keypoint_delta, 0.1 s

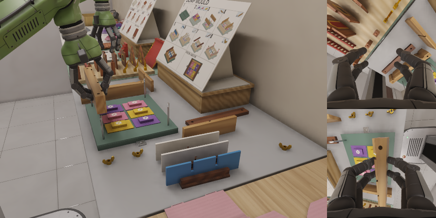R -183 265 634, 19 98 9, -91 21 -37, 19, tips 19 -16 145, 18 19 146, -18 19 146, -18 -17 145. L -244 255 1082, 0 100 0, 86 0 -51, 67, tips 18 41 146, 18 -42 147, -18 -41 147, -18 41 146. Base. Camera 407, 0 45 89, 100 1 0

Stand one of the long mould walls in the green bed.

R497500496485504495512498505t500524488i500462478m500461477r500534481 L500500500496501503504501499t500501501i500500500m500500500r500500500 B500500500
